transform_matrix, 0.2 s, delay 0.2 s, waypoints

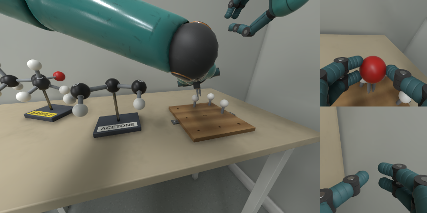R 579 -175 1111, 91 32 -26, 24 10 97, 12, tips 0 -15 145, 12 14 146, -12 14 146. L 596 -103 957, 90 -30 -32, -22 -94 25, 29, tips 0 24 145, 12 -22 146, -12 -23 146. Base. Head 2 24. Camera 198 3 1031, 91 3 -40, 4 -100 0
right matrix: -0.337 0.237 0.911 0.579 0.941 0.105 0.320 -0.175 -0.019 0.966 -0.259 1.111; gripper: 0.012; thumb: 0.000 -0.015 0.145; index: 0.012 0.014 0.146; middle: -0.012 0.014 0.146
left matrix: 0.372 -0.225 0.901 0.596 0.155 -0.941 -0.299 -0.103 0.915 0.251 -0.315 0.957; gripper: 0.029; thumb: 0.000 0.024 0.145; index: 0.012 -0.022 0.146; middle: -0.012 -0.023 0.146
base: 0.000 0.000 0.000
head: 0.036 0.416

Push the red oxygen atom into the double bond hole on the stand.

right matrix: -0.366 0.254 0.895 0.548 0.930 0.139 0.341 -0.079 -0.038 0.957 -0.287 1.102; gripper: 0.013; thumb: 0.000 -0.016 0.145; index: 0.012 0.014 0.147; middle: -0.012 0.014 0.147
left matrix: 0.636 -0.419 0.648 0.617 0.215 -0.711 -0.670 -0.035 0.741 0.565 -0.362 0.985; gripper: 0.014; thumb: 0.000 0.003 0.137; index: 0.012 -0.005 0.140; middle: -0.012 -0.007 0.141
